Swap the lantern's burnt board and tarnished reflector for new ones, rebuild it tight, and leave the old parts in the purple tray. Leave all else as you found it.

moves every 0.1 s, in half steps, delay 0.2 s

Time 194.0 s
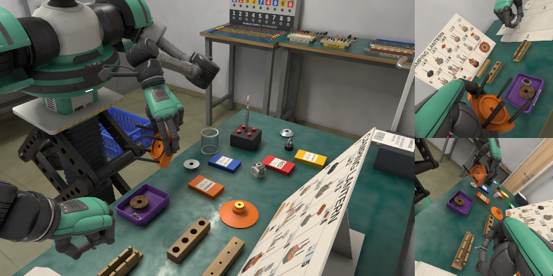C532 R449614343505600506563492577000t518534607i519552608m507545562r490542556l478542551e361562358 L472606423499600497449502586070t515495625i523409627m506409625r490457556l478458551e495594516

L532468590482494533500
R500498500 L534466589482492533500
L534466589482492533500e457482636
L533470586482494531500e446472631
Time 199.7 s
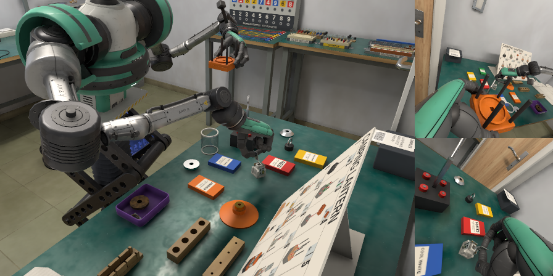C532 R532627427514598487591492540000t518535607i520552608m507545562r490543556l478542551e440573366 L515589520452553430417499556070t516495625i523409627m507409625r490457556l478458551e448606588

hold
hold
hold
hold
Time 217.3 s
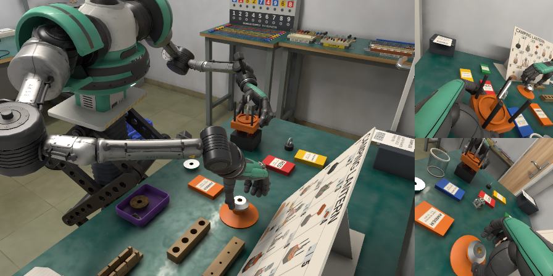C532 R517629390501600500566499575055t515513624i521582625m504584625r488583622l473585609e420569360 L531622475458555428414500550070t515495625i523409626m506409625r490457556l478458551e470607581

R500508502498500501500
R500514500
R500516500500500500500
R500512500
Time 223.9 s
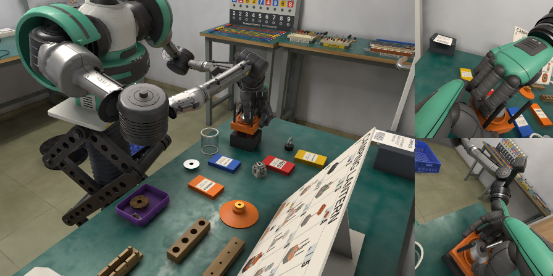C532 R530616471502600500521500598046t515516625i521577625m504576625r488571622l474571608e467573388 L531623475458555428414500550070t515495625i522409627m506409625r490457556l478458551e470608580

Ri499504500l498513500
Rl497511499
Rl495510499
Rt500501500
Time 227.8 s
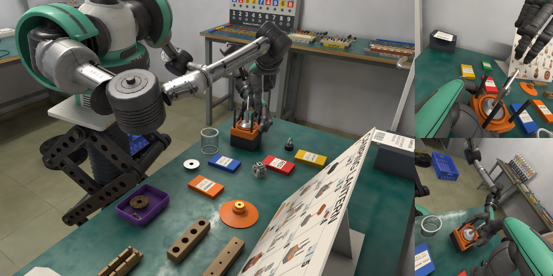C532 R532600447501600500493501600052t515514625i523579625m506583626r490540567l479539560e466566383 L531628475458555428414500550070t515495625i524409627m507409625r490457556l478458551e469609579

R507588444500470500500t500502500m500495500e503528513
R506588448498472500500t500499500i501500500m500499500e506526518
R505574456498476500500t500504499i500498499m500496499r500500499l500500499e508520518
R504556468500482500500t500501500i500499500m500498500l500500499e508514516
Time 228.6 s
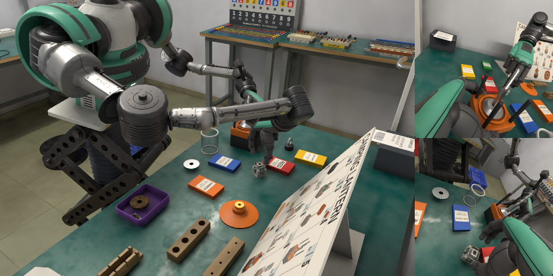C532 R534626430500600500463500593040t515519624i524574625m506574625r490540566l479539559e467574388 L531628475458555428414500550070t515495625i524409627m507409625r490457556l478458551e469609579

R500500500l500500501
R500514500m500501500
R502530500
R502534500
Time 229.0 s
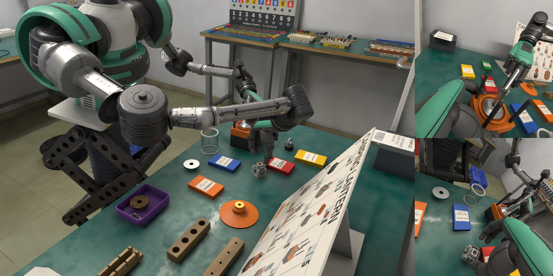C532 R534626430500600499463501593040t515520624i524574625m506574625r490540566l479539560e467574388 L531628475458555428414500550070t515495625i524409627m507409625r490457556l478458551e469609579

R500528500500502500500
R500518500
hold
hold
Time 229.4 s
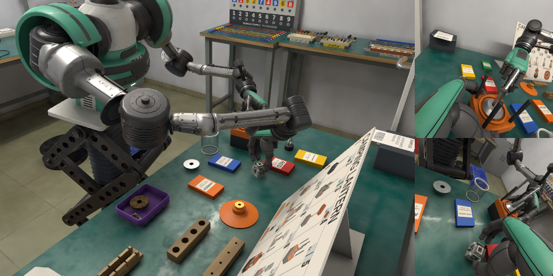C532 R535633430500600499464501593040t515520624i524574625m506575625r490540566l478539560e467577390 L531628475458555428414500550070t515495625i524409627m507409625r490457556l478458551e469609579

Rt500501500i500499500m500499500
Rt500507500i500493500m500493500
Rt500512500i500488500m500488500
Rt500508500i500492500m500492500
Rt500504499i500498499m500498499r500500499l500500499
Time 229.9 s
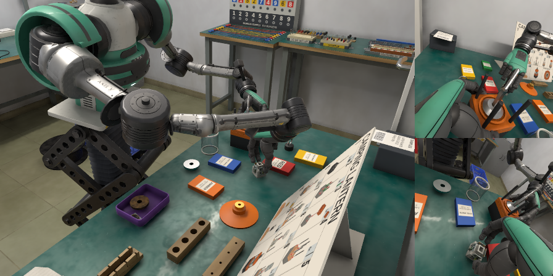C532 R535633430500600499464501593032t515524624i524570625m506570625r490540566l478539560e467577390 L531628475458555428414500550070t515495625i524409627m507409625r490457556l478458551e469609579

Rt501508498i499497499m500498499r500500497l501500497
Rt501510497i499496499m500496498 Lt501476498m499513498
Rr500500497l501501497
Ri499494499m500495499r500500497l501500497
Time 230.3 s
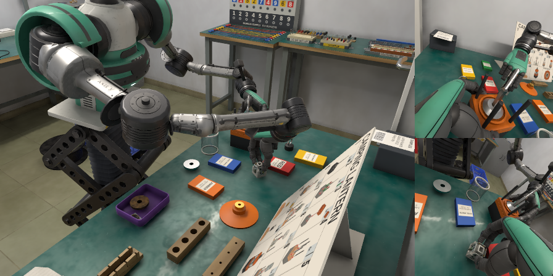C532 R535633430500600499464501593022t515529624i524566625m506566625r490540565l479539559e467577390 L531628475458555428414500550070t515495625i524409627m507409625r490457556l478458551e469609579

Rr500500497l500500498
Rr500500497l500500498
Rt500509498r500500497l500500498
Rl500501498
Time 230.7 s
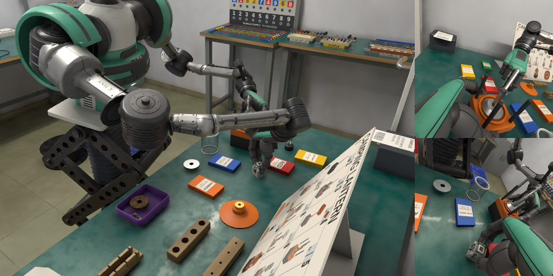C532 R535633430500600499464501593020t515530624i523565625m507565625r490540561l479539555e467577390 L531628475458555428414500551070t515495625i524409626m506409625r490457556l478458551e469609579

Rr500501498l500501498
Rt501509498
Rr500501498l500501499
Rr499501499l500501499
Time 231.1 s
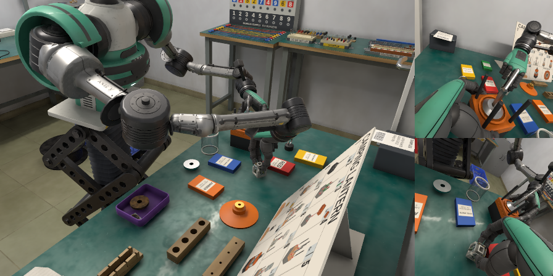C532 R535633430500600499464501593020t515530624i523565625m507565625r490541557l478541552e467577390 L531628475458555428414500551070t515495625i524409626m506409625r490457556l478458551e469609579

Rr499501499l500501499
Rr500501499
Rr500502499
Ri500495498
Rm499496498
hold
Ri499495499
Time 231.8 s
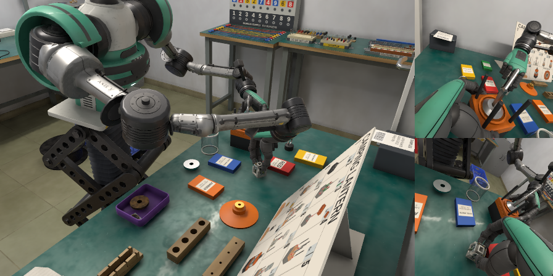C532 R535633430500600499464501593020t515530624i524565625m507565625r490543556l478542551e467577390 L531628475458555428414500551070t515495625i524409626m506409625r490457556l478458551e469609579

hold
hold
hold
hold
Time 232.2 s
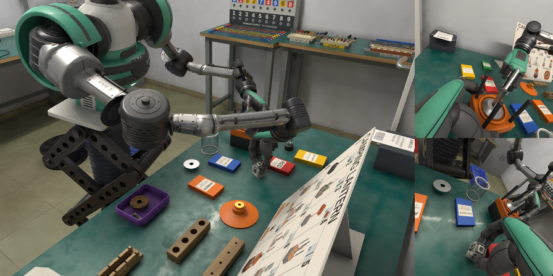C532 R535633430500600499464501593020t515530624i524565625m506564625r490543556l478542551e467577390 L531628475458555428414500551070t515495625i524409626m506409625r490457556l478458551e469609579

hold
hold
hold
hold
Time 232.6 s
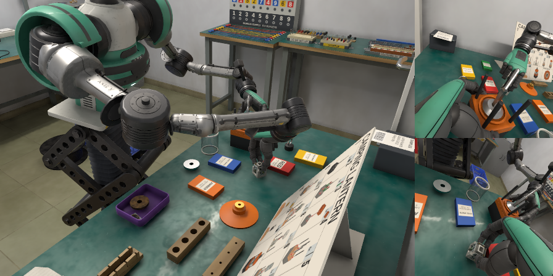C532 R535633430500600499464501593020t515530624i524565625m506564625r490543556l478542551e467577390 L531628475458555428414500551070t515495625i524409626m506409625r490457556l478458551e469609579

hold
hold
hold
hold
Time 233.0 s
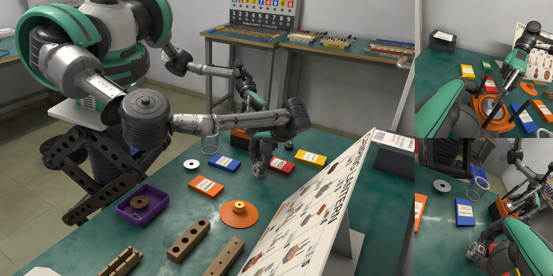C532 R535633430500600499464501593020t515530624i524565625m506564625r490543556l478542551e467577390 L531628475458555428414500551070t515495625i524409626m506409625r490457556l478458551e469609579

hold
hold
hold
hold
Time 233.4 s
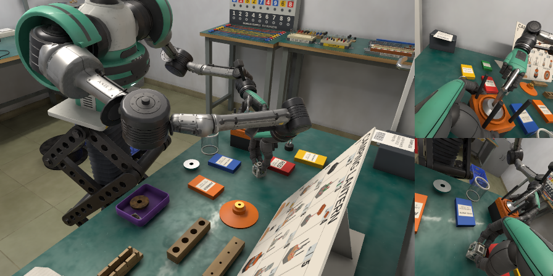C532 R535633430500600499464501593020t515530624i524565625m506564625r490543556l478542551e467577390 L531628475458555428414500551070t515495625i524409626m506409625r490457556l478458551e469609579

hold
hold
Rt500509498
Ri499494498
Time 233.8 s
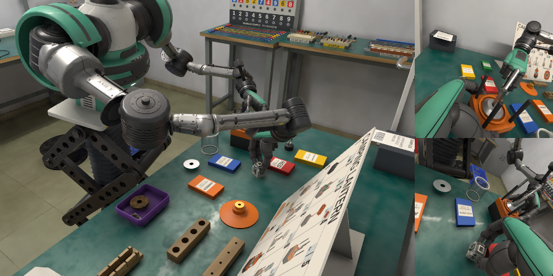C532 R535633430500600499464501593020t515530624i524565625m506564625r490543556l478542551e467577390 L531628475458555428414500551070t515495625i524409626m506409625r490457556l478458551e469609579

hold
Rt501509498
Rm501497499
Ri499495499
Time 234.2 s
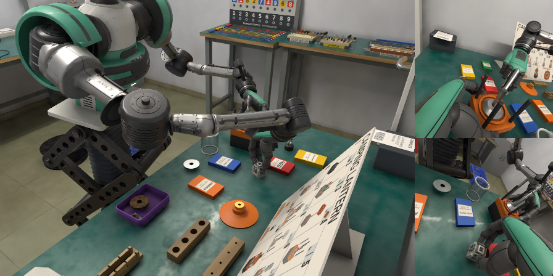C532 R535633430500600499464501593020t514530624i524565625m506564625r490543556l478542551e467577390 L531628475458555428414500551070t515495625i524409626m506409625r490457556l478458551e469609579

hold
Rm500496499
Rt502509498
Lt500476498m500512499
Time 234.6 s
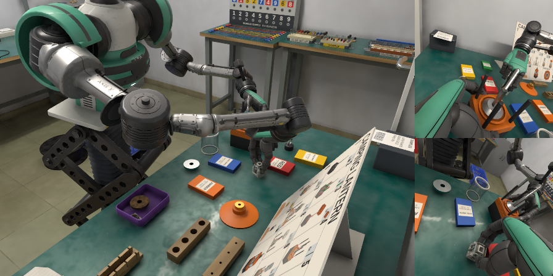C532 R535633430500600499464501593020t514530624i524565625m507565625r490543556l478542551e467577390 L531628475458555428414500551070t515495625i524409626m506409625r490457556l478458551e469609579

hold
R498500500
hold
hold
hold
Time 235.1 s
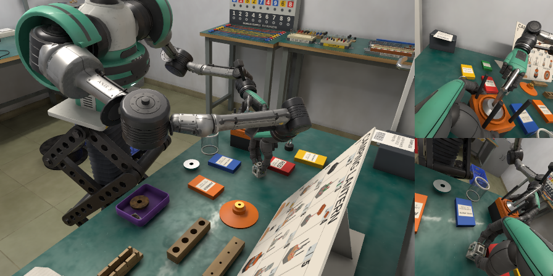C532 R535633430500600499464501593020t515530624i523565625m507565625r490543556l478542551e467577390 L531628475458555428414500551070t515495625i524409626m506409625r490457556l478458551e469609579

hold
R500480500
R500458502500502500500
R498436516500512500500
R494428532500522500500
R494424542500530500500e490476475
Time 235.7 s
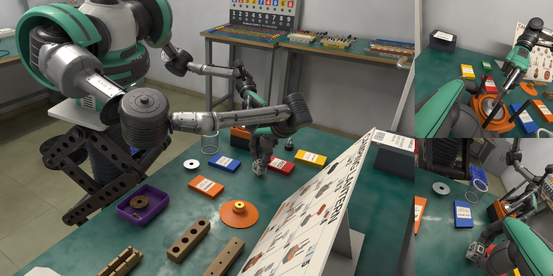C532 R535629430500600499464501593020t515530624i523565625m507565625r490543556l478542551e467575389 L531628475458555428414500551070t515495625i524409626m506409625r490457556l478458551e469609579

R493426546500534500500e488474474
R493426548500536500500e489476479
R492426550502536500500e492476484
R493426548502536500500
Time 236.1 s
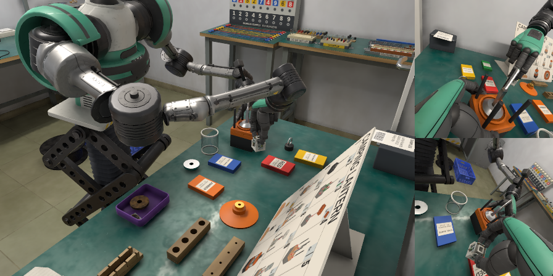C532 R534614438500600499484501599020t515530624i523565625m507565625r490543556l478542551e465571384 L531628475458555428414500550070t515495625i524409626m506409625r490457556l478458551e469609579

R493426548502536500500
R493426548500536500500
R492428550500536500500
R493436554500536500500
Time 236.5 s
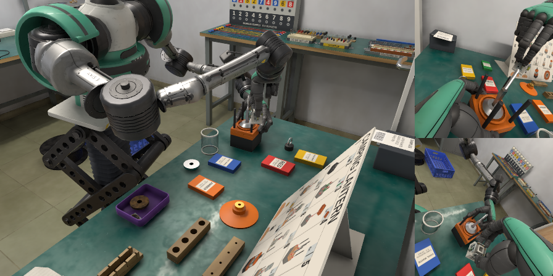C532 R532596449500600499514501599020t515530624i523565625m507565625r490543556l478542551e464563381 L531628475458555428414500551070t515495625i524409626m506409625r490457556l478458551e469609579

R492450560502538500500
R490474568502538499500e512470511
R489496569500534498500
R492516550500522500500
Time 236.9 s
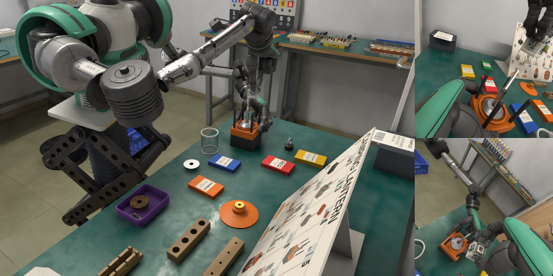C532 R531585460500600499537501593020t515530624i523565625m507565625r490543556l478542551e466559382 L531628475458555428414500551070t515495625i524409626m506409625r490457556l478458551e469609579

R496530526
R498522508
hold
hold
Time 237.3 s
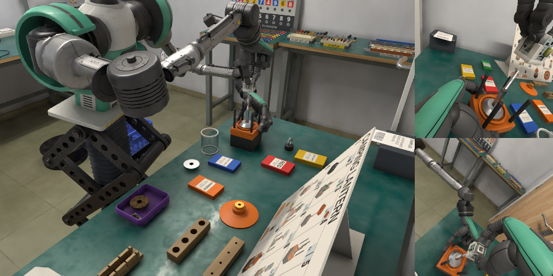C532 R530588471500600499552501586020t515530624i523565625m507565625r490543556l478542551e468557385 L531628475458555428414500550070t515495625i524409626m506409625r490457556l478458551e469609579

hold
hold
Rt502509497
hold
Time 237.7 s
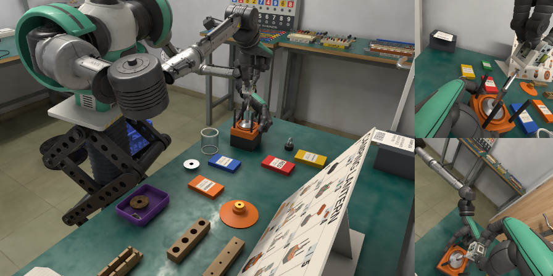C532 R530588470501600499552500586020t515530624i523565625m507565625r490543556l478542551e468557385 L531628475458555428414500550070t515495625i524409626m506409625r490457556l478458551e469609579

hold
Rt501509498
hold
hold
